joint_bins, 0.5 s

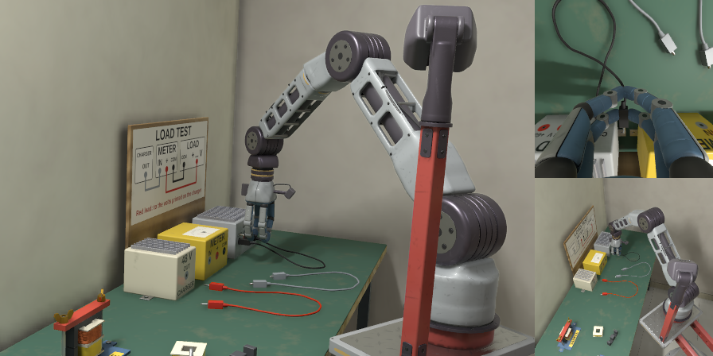R joints 0 39 92 0 50 -125, 909 -4 80, 0 0 -100, -57 82 0, 0, tips 19 -4 146, 18 5 147, -18 11 145, -18 -12 146. Torso joints 357. Base. Camera -388 990 492, 78 -61 -16, -61 -79 6

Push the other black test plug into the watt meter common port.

112 128 146 127 112 146 1 128 128 128 128 128 128 128 128 128 128 128 128 128 128 128 128
